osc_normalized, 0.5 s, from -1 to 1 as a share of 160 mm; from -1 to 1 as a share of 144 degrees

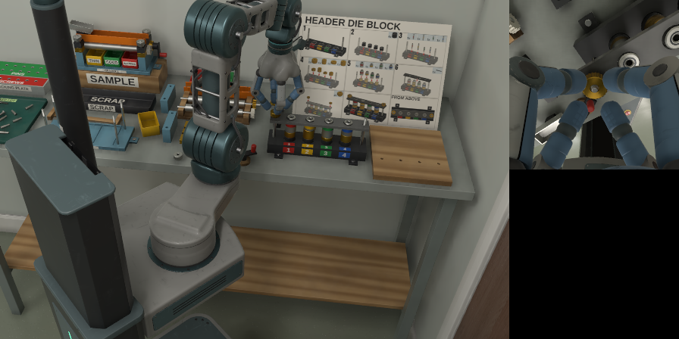R 480 172 138, 0 0 -100, -56 -83 0, 27, tips 0 -23 155, 25 0 156, 0 23 156, -22 0 157. Base. Camera -379 -703 963, 51 56 -65, 76 -65 3

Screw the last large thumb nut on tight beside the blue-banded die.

[0.357, -0.038, 0.022, -0.003, 0.000, 0.383, 0.53, 0.000, -0.020, 0.012, 0.013, 0.000, 0.007, 0.000, 0.020, 0.002, -0.022, 0.000, 0.002, 0.000, 0.000, 0.000]
